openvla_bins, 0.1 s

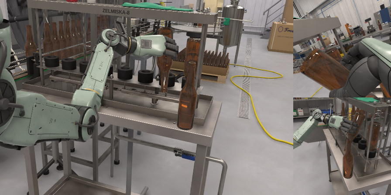R 75 -196 1125, 45 12 88, 89 -4 -45, 60, tips 20 13 149, 27 92 150, 5 93 150, -16 91 145. Camera 498, 6 -93 -36

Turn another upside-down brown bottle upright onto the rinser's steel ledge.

126 133 126 115 127 120 101 128 128 128 128 128 128 128 128 128 128 128 128
